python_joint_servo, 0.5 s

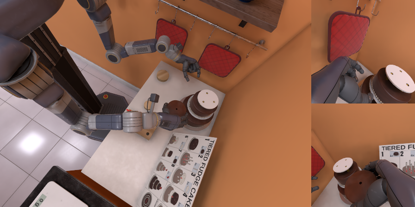R joints 20 22 -21 106 33 -70 41, 553 -92 263, 21 75 -63, 97 -26 1, 84, tips 15 -4 124, 21 95 125, 4 96 125, -13 93 121, -28 92 108. L joints -13 16 16 98 9 -52 54, 613 148 217, 53 -63 -56, -76 -65 0, 35, tips 15 -12 125, 15 -82 125, 6 -43 74, -10 -40 66, -21 -39 59. Torso joints 636. Base. Camera 461 -346 851, -1 40 -92, 96 25 10
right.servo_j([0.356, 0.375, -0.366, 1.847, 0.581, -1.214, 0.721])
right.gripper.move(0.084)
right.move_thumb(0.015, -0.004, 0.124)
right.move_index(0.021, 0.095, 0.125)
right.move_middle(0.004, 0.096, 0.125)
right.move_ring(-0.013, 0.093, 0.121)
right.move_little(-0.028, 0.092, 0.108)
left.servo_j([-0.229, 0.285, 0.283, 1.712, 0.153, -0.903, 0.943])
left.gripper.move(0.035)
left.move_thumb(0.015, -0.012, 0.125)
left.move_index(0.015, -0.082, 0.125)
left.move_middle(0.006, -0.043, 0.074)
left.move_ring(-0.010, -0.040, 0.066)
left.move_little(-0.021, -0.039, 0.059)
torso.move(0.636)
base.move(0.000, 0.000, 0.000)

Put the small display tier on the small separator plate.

right.servo_j([0.123, 0.688, -0.391, 1.460, 0.492, -1.047, 0.907])
right.gripper.move(0.070)
right.move_thumb(0.015, 0.016, 0.125)
right.move_index(0.021, 0.085, 0.126)
right.move_middle(0.004, 0.089, 0.125)
right.move_ring(-0.013, 0.090, 0.121)
right.move_little(-0.027, 0.092, 0.108)
left.servo_j([-0.229, 0.284, 0.283, 1.714, 0.154, -0.904, 0.942])
left.move_index(0.015, -0.081, 0.125)
left.move_middle(0.006, -0.043, 0.075)
